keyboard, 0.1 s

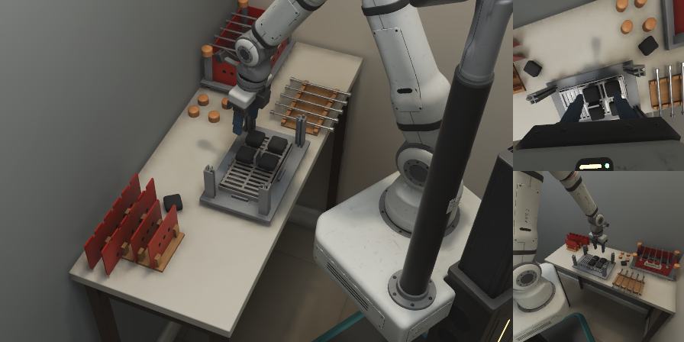R -23 1130 1201, -11 99 4, 53 2 85, 56. Base. Camera 1271, 0 73 68, 100 0 0

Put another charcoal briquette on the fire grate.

> a1 r5 w17 k1 e4 l1
